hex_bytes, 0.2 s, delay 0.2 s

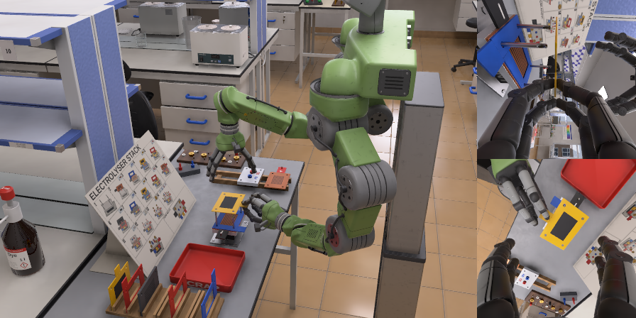R -53 842 1472, 0 100 0, -95 0 -32, 126, tips 18 -74 147, 18 74 147, -18 74 147, -18 -74 146. L 1 948 1443, -67 1 74, -2 -100 0, 0, tips 18 4 145, 18 -8 145, -18 -5 145, -18 5 145. Base. Camera 1076, -2 48 88, 100 4 0

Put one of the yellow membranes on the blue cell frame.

8008008008008008000008008008008008008008008008008008008008017CB7FE800800800FEF800800814800800800800800800800800800800800800
